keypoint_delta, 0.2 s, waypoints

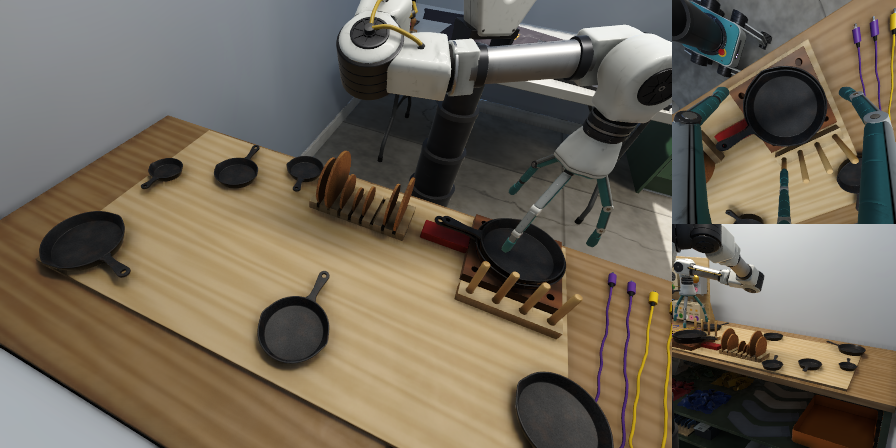R 415 464 448, 0 100 0, 11 0 -99, 175, tips 0 -97 199, 85 49 199, -84 49 199. Base. Camera 596, 4 73 68, 100 -6 0

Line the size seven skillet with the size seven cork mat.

R482488507503501488498501514t500511501i490494501m510494501 B500500500
